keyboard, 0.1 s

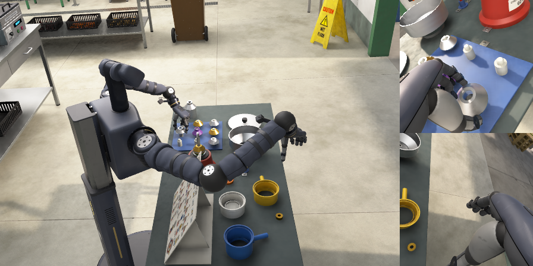R 272 972 1300, -1 100 0, 51 0 86, 96, tips 15 -12 123, 21 106 124, 4 106 125, -13 107 122, -28 104 102. L -203 1293 1985, -13 97 -23, -85 1 53, 37, tips 15 -11 125, 15 -83 126, 6 -44 68, -10 -41 61, -21 -40 55. Base. Camera 1336, -4 55 83, 100 7 0

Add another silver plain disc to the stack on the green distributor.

L> d5 r16 s13 x15
